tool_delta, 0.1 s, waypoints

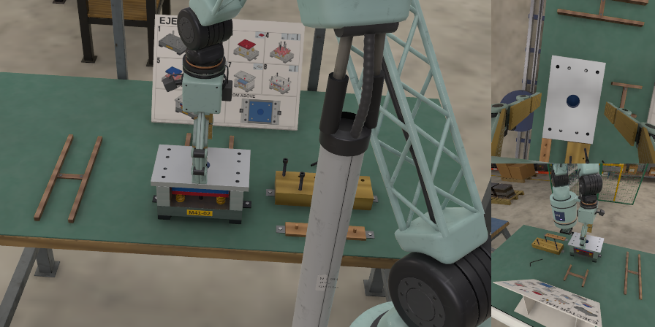R -53 926 1171, 0 100 1, 3 -1 100, 156. Base. Camera 1069, 3 63 78, 100 -5 0

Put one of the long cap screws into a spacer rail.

R500500499501500499500 B500499500
